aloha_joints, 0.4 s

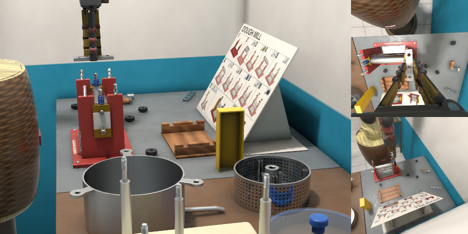R joints -12 -17 38 123 1 35 17, 358 72 234, 0 1 -100, 11 99 1, 19. Torso joints 266. Camera 126 -1412 523, 28 91 -30, 95 -30 -1
[-0.204, -0.289, 0.666, 2.141, 0.023, 0.616, 0.290, 0.15, 0.266]

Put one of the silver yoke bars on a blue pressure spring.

[-0.182, -0.275, 0.687, 2.143, 0.013, 0.580, 0.273, 0.08, 0.266]
